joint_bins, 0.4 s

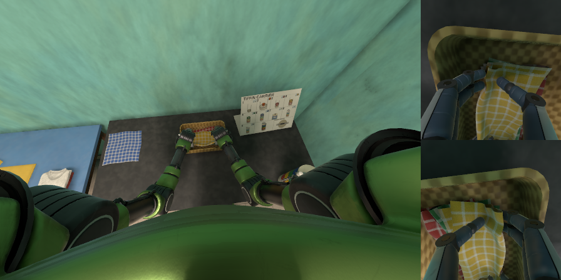R joints -18 3 78 -17 -44 -154, 526 -102 37, 0 0 -100, -100 1 0, 19, tips 0 -19 145, 12 17 146, -12 17 146. L joints -19 4 77 -18 -44 -153, 528 87 36, 0 0 -100, 100 -1 0, 19, tips 0 19 145, 12 -18 146, -12 -17 146. Torso joints 778. Base. Camera 95 -7 962, 43 -5 -90, -11 -99 0

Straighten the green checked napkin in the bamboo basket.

128 128 130 128 127 127 49 128 128 128 128 128 128 128 128 128 127 127 131 128 126 128 49 128 129 128 128 128 128 128 128 128 128 128 128 128
